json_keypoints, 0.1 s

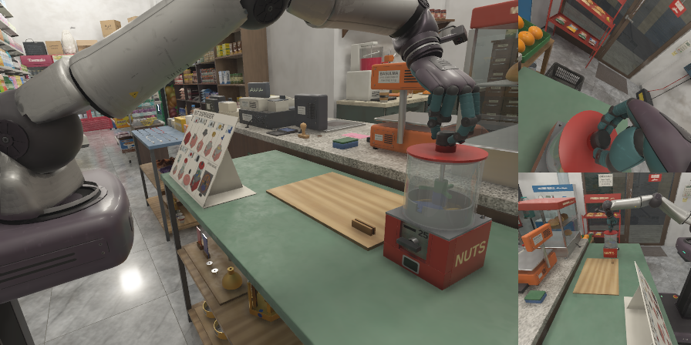R 678 -209 264, 0 1 -100, -27 -96 -1, 26, tips 13 25 124, 23 67 125, 6 67 125, -10 41 57, -22 41 52. Base. Camera 128 -511 391, 45 84 -31, 87 -50 -7
{"arm": {"points": [677.9, -210.0, 383.9, 684.2, -187.0, 264.0, 671.8, -231.8, 263.7], "thumb": [13.0, 25.3, 124.4], "index": [23.4, 67.0, 125.3], "middle": [6.5, 66.5, 125.1], "ring": [-9.8, 41.5, 57.3], "little": [-21.6, 41.5, 52.1]}, "base": [0.0, 0.0, 0.000]}

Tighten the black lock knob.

{"arm": {"points": [678.7, -208.5, 383.7, 684.1, -193.8, 263.7, 672.3, -223.6, 263.8], "thumb": [17.0, 29.3, 124.4], "index": [23.5, 67.5, 124.9], "middle": [6.5, 65.1, 125.0], "ring": [-9.8, 41.5, 58.3], "little": [-21.6, 40.5, 53.1]}}
